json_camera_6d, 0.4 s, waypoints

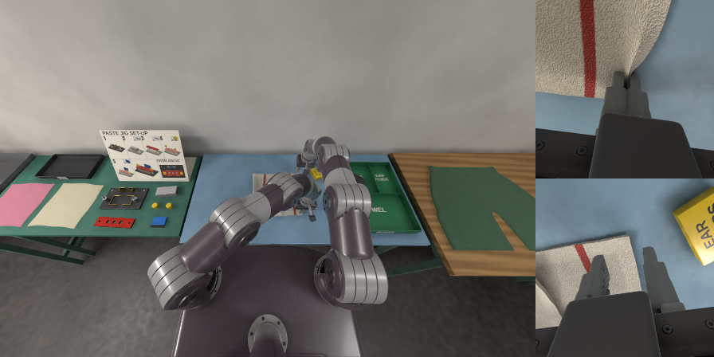R 195 -49 1014, -5 43 90, 100 4 3, 38. L 177 167 929, -2 52 85, 100 3 0, 4. Base. Head 0 56. Camera 878, 0 -56 -83
{"right": {"position": [0.195, -0.049, 1.014], "rotation": [0.024, -0.903, 0.429, 0.999, 0.042, 0.033], "gripper": 0.038}, "left": {"position": [0.177, 0.167, 0.929], "rotation": [0.027, -0.852, 0.522, 0.999, 0.033, 0.002], "gripper": 0.004}, "base": [0.000, 0.000, 0.000], "head": [0.001, 0.971]}

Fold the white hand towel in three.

{"right": {"position": [0.190, -0.033, 1.040], "rotation": [0.030, -0.901, 0.432, 0.997, 0.055, 0.046], "gripper": 0.038}, "left": {"position": [0.172, 0.165, 0.926], "rotation": [0.021, -0.829, 0.558, 0.961, -0.137, -0.240], "gripper": 0.000}, "base": [0.000, 0.000, 0.000], "head": [0.002, 0.972]}
